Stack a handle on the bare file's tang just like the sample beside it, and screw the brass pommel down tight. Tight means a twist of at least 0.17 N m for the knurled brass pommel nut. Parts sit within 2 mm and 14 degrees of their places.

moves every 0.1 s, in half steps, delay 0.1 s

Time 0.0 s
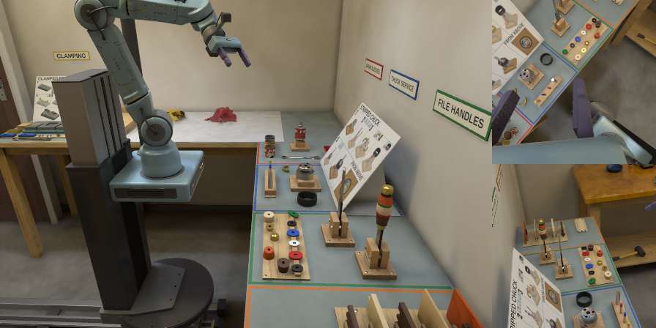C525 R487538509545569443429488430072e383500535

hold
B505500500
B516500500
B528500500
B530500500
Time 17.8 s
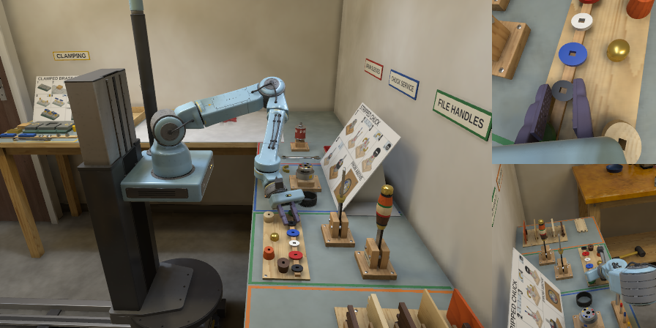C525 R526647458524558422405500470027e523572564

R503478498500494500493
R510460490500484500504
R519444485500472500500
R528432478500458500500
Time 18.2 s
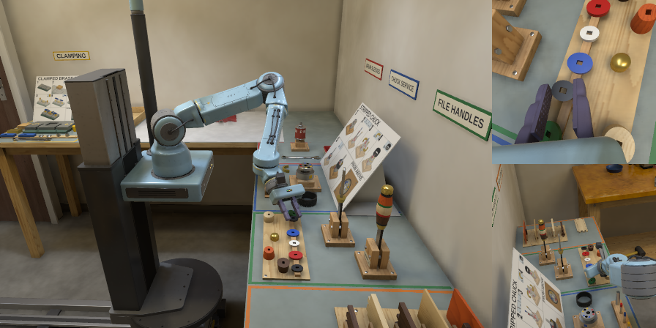C525 R529639456534558426409500459027e522564561

R537426472500444500500
R543426468500436500500
R543424468500434500500
R543424470500432500500
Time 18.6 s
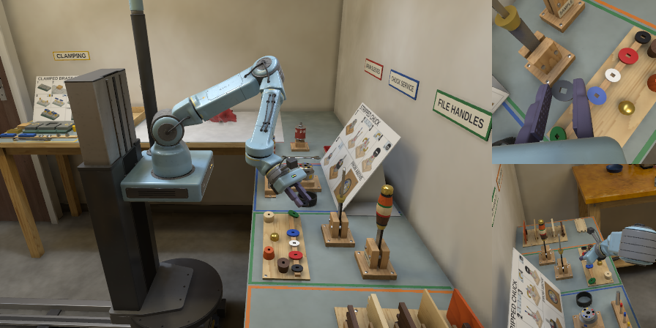C525 R536625451559558444431500428027e518551548

R540426470501434502500
R538426471503434500500
R539426473502432499500
R538428474502434499500
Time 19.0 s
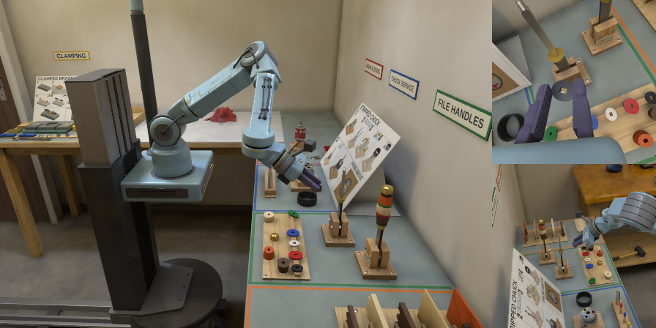C525 R545609444579558478474500404027e510538527

R538434478500436500500
R539448490500444500500
R538460498500452500500
R531476505500468500500
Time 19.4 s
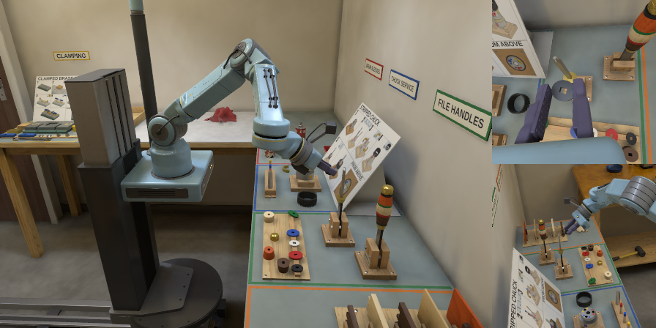C525 R554595441581557515518500402027e502535509

R519490506502482499500
R511496505502492499500
R503500500
hold
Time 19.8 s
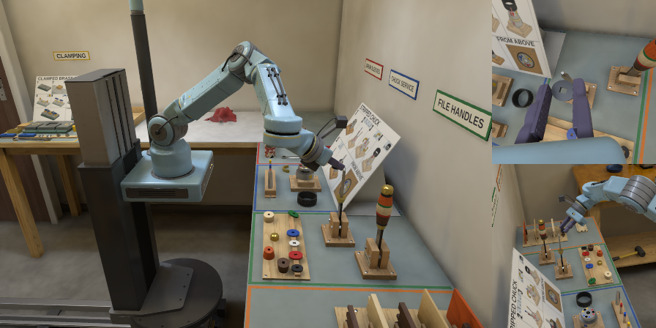C525 R557593442578557525530500405027e500536504

hold
R509500503
R519500506500498500500
R527502511
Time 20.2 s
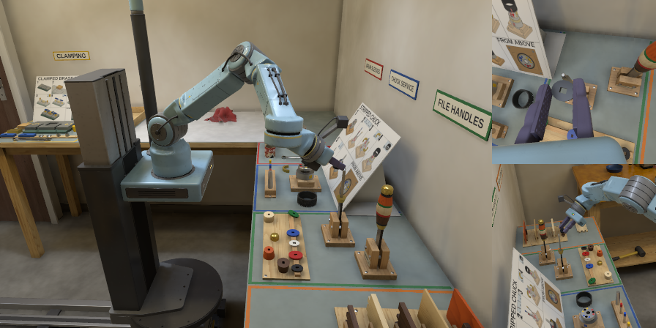C525 R559593442578557525530500405027e501536504

R527504508
R519508506
R508514504
R501518502500500497500
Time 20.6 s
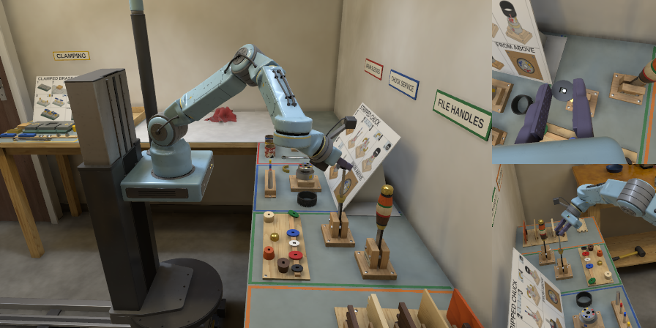C525 R563594444578557526531500405027e502538505

R500524500e512518499
R499536498500500500500e515524497
R501550502
R501558502
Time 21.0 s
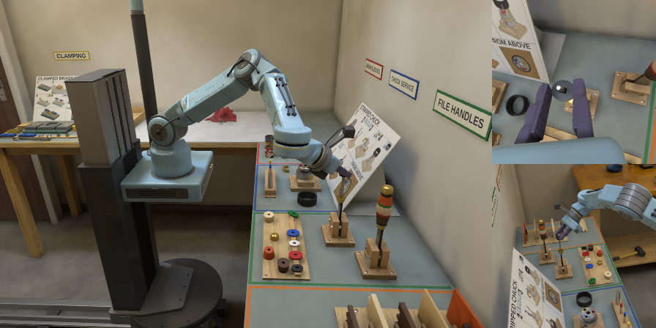C525 R563601444579556526531500405027e505542504

R501564502
R500558500
R498548501
R498530501
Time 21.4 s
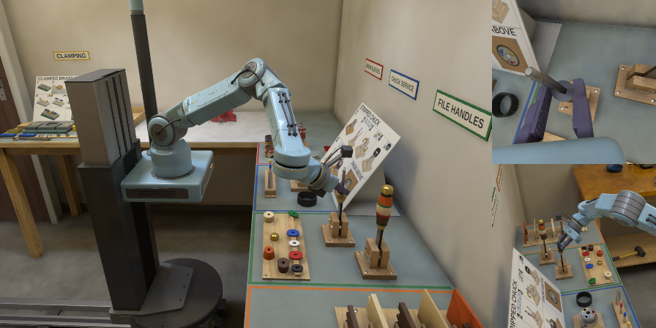C525 R563614444578556526531500405027e508548502

R501514502
hold
R501504502
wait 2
R500504500500500500512
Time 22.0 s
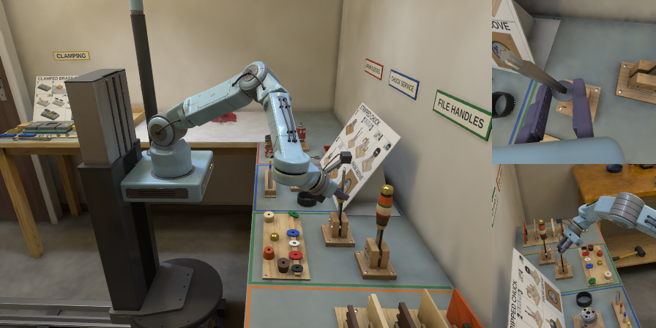C525 R563616444579556526531500405027e509550502

hold
hold
hold
hold
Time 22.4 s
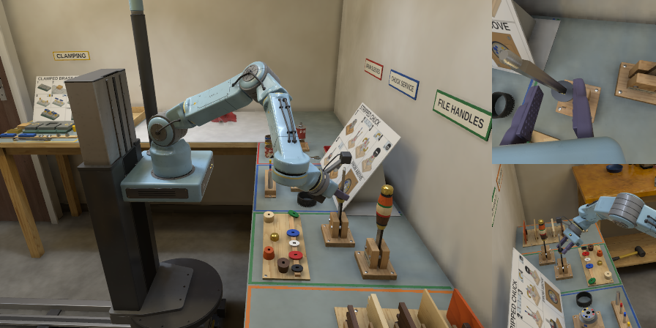C525 R563616444579556525531500405039e509550501

hold
hold
R495498496
R486498490
R465498481500502500500
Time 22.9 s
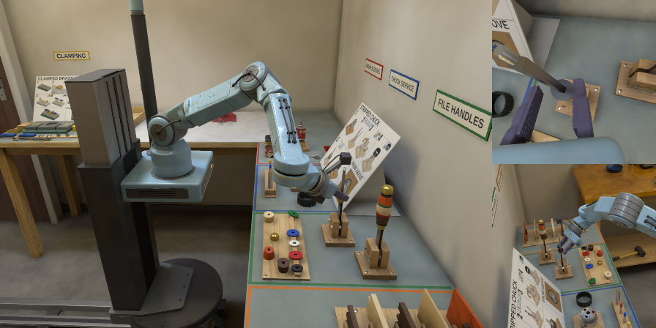C525 R563617443579556526531500405039e509550501

R443502471500504500500
R425510459500508500500
R414520450500514500503
R410528444502518499500e480510458
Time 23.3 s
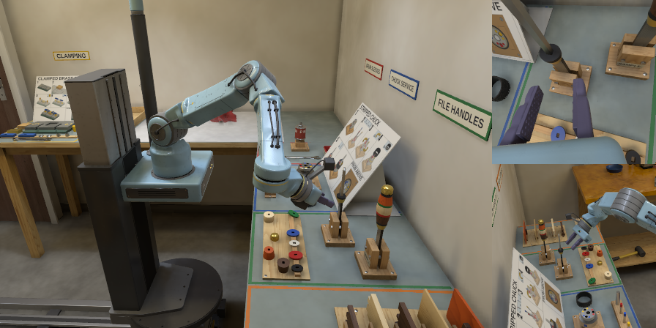C525 R549618436580556522526500404039e505549496

R410532441502520499503
R411536438500520500500
R409536439499520498500
R412534440499520498500
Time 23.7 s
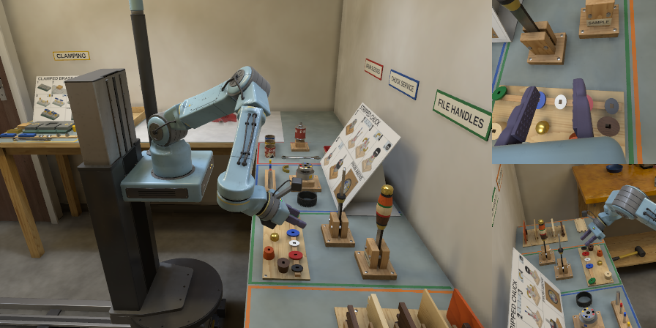C525 R530625423583555510512500401044e500551486

R416534442502520499500
R429536450502518499500
R450536459500516500503
R477528477500512500500
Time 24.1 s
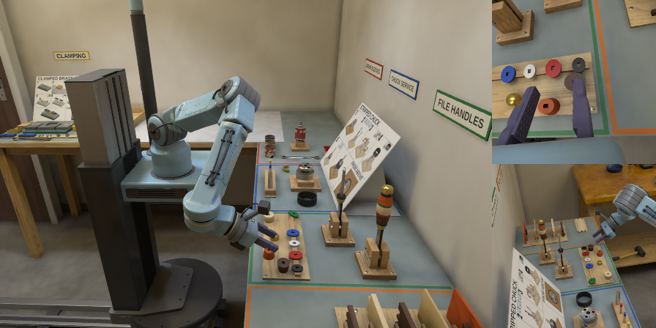C525 R513633411584554498497501400044e493556475

R495522489500508500500
hold
hold
hold
